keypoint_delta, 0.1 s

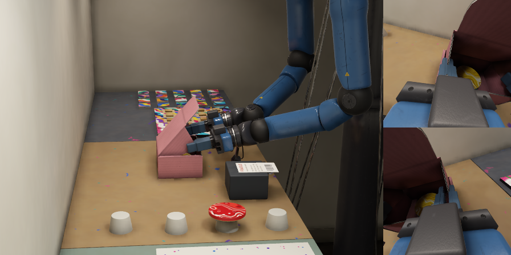R -13 621 1974, -98 21 -4, -2 6 100, 13. L 0 620 1802, -97 20 -12, -13 -4 99, 2. Base. Camera 717, 0 30 96, 100 0 0

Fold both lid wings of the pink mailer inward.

R502497502502507489501508507 L498501498501506498500505507 B500500500
